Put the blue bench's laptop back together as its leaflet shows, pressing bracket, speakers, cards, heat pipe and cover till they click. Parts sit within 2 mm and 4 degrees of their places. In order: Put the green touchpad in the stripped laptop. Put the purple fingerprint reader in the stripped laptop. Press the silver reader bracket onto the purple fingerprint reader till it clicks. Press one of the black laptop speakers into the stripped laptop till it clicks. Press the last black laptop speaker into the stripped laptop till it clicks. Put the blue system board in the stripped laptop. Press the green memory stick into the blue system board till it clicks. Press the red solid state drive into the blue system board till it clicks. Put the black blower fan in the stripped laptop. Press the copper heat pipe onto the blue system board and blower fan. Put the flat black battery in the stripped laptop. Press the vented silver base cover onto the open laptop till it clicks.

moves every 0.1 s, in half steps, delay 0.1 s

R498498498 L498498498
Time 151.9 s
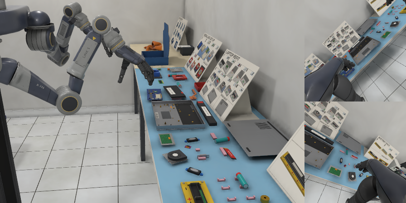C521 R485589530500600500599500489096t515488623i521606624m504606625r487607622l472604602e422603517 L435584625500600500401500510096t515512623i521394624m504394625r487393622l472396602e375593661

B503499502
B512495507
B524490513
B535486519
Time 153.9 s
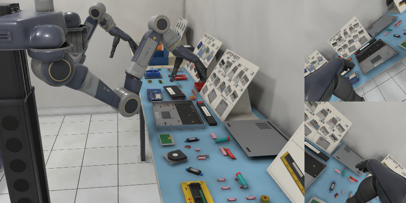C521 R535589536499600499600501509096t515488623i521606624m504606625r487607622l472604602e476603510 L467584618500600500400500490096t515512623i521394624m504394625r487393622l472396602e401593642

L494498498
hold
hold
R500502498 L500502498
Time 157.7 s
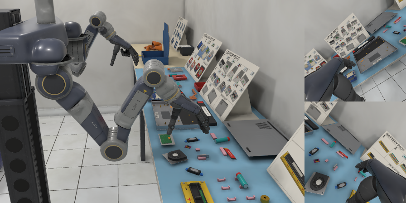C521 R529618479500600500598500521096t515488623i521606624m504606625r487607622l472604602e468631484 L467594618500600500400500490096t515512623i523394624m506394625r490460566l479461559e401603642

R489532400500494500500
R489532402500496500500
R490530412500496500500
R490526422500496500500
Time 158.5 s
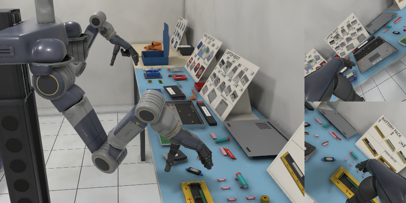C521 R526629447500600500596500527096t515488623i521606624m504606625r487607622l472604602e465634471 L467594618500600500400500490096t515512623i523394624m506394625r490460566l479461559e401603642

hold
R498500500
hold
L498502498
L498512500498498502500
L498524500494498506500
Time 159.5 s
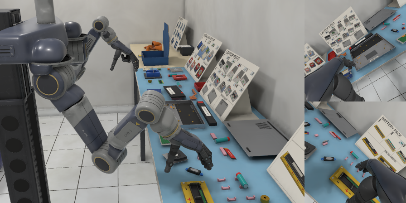C521 R526629447500600500596500527096t515488623i521606624m504606625r487607622l472604602e465634471 L467602618493600493401493488096t515512623i523394624m506394625r490460566l479461559e399609638

L495578480483496519500
L495584470483498519500e498556452
L494590458481502519500e501560442
L493592444481506521500e501558438
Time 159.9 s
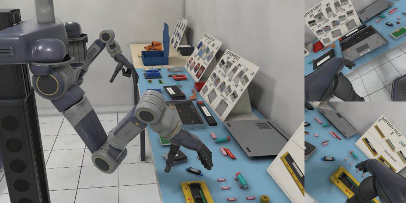C521 R526629447500600500596500527096t515488623i521606624m504606625r487607622l472604602e465634471 L466619614480596480403477488096t515512623i523394624m506394625r490460566l479461559e398620629

L495588430481508519500e503554434
L496582416481512517500e506550428
L497572404481516515500e512546423
L501562394483518513500e518542421
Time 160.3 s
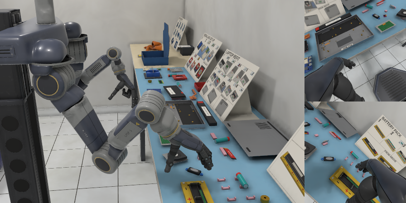C521 R526629447500600500596500527096t515488623i521606624m504606625r487607622l472604602e465634471 L464639598464587467408461499096t515512623i523394624m506394625r490460566l479461559e398632614

L505550388484520509500e522538419
L508534385486522505500e526532419
L510520385486524499500e530526420
L513508387488524495500e530520422
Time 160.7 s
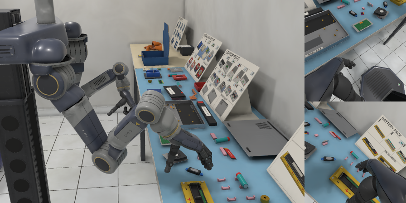C521 R526629447500600500596500527096t515488623i521606624m504606625r487607622l472604602e465634471 L465650573452579463412455519096t515512623i523394624m506394625r490460566l479461559e403641596

L515496393492522492500e534514426
L517486401494522490500e537510432
L518480411493520488500e535506438
L516474423495518486500
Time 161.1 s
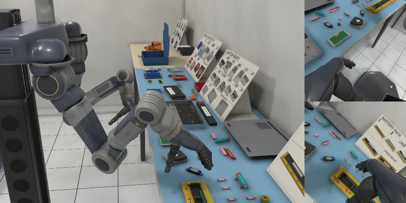C521 R526629447500600500596500527096t515488623i521606624m504606625r487607622l472604602e465634471 L469650549449579466416462538096t515512623i523394624m506394625r490460566l479461559e410644579

L515472437497514486500
L511474443497512488500
L510476457497510488500
L509480470498508490500e517496483
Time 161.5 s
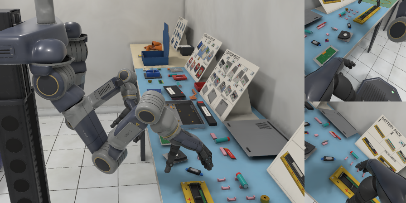C521 R526629447500600500596500527096t515488623i521606624m504606625r487607622l472604602e465634471 L473645534453583470418471548096t515512623i523394624m506394625r490460566l479461559e417644568

L505486480498504494500
L502494492
L498498498500500498500
hold
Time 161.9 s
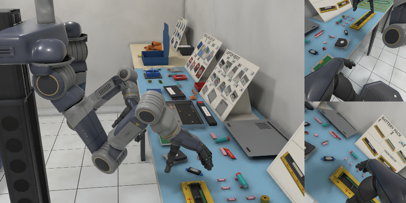C521 R526629447500600500596500527096t515488623i521606624m504606625r487607622l472604602e465634471 L474642529456585471418475552096t515512623i523394624m506394625r490460566l479461559e420644565

hold
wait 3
L496498502
hold
hold
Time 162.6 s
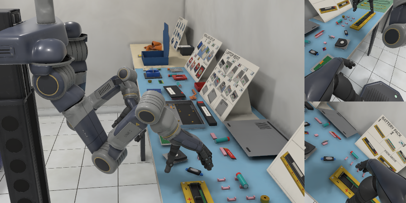C521 R526629447500600500596500527096t515488623i521606624m504606625r487607622l472604602e465634471 L474642529456585471418476552096t515512623i523394624m506394625r490460566l479461559e419644565

L504500502502498498500t500498501i500504501m500502500
L510498504506494496500t500490501i500514501m500511500
L518496505512490493500t500489501i501514501m500512500
L526494507516486491500t500487501i501511500m500512500
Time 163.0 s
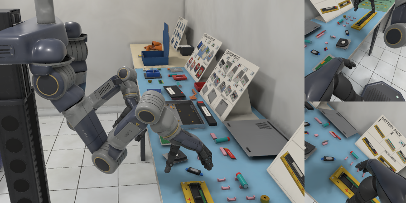C521 R526629447500600500596500527096t515488623i521606624m504606625r487607622l472604602e465634471 L475642529458586472417476550095t515509624i523401626m506398625r490460566l479461559e420643564

L532494506517482489500t500495500i500504500m500505500
L534494508519480487500t500495500m500505500
L534494508519478485500t500494500i500503500
L536494508517478485500t500498500i500500499
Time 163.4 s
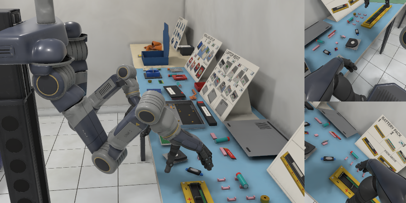C521 R526629447500600500596500527096t515488623i521606624m504606625r487607622l472604602e465634471 L484641531470593480408478532071t515497624i524411626m506410625r490460566l479461559e424642559

L536494508517478485500t500494500i500503500m500503500
L534494508515478483500t500501500i500498500m500501500
L534494508515478483500i500499500
L536494508515478483500m500499500
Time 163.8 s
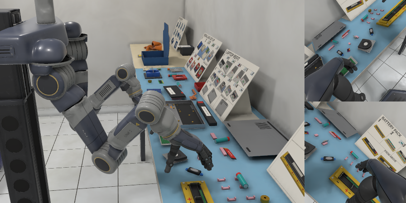C521 R526629447500600500596500527096t515488623i521606624m504606625r487607622l472604602e465634471 L492640533482598487403484516065t515492625i524413625m506412625r490460566l479461559e425642558

L536494508513478481500
L537496510513478481500
L541504510511482485500
L545510510508486490500
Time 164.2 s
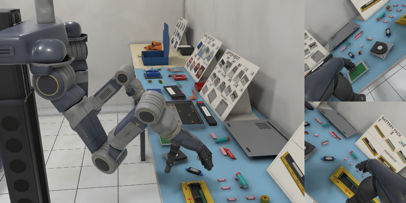C521 R526629447500600500596500527096t515488623i521606624m504606625r487607622l472604602e465634471 L503639535498600497400498496068t515495625i524412625m506411625r490460566l479461559e426641556

L545520510504490494500
L543524510502496496500
L534522508
L524516507
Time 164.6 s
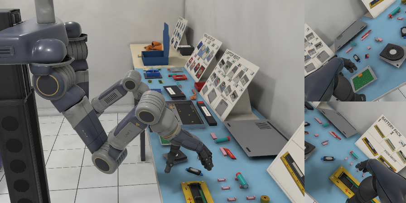C521 R526629447500600500596500527096t515488623i521606624m504606625r487607622l472604602e465634471 L513643537502600501401502490068t515495625i524412625m506411625r490460566l479461559e428640555

L512508503
hold
hold
hold
L498508500
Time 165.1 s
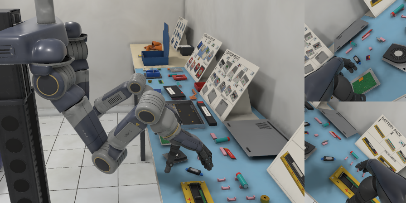C521 R526629447500600500596500527096t515488623i521606624m504606625r487607622l472604602e465634471 L516645538502600500401502490068t515495625i524412625m506411625r490460566l479461559e428640555

L500518498
L500526498
L498530500
L498526500498500498500
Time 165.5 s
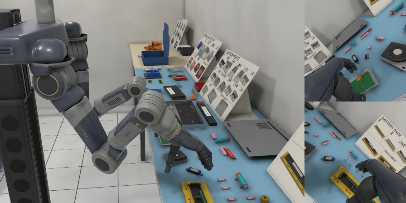C521 R526629447500600500596500527096t515488623i521606624m504606625r487607622l472604602e465634471 L516650537502600501401502490068t515495625i524412625m506411625r490460566l479461559e426641558

L498518500
L498508502
L498502502
hold
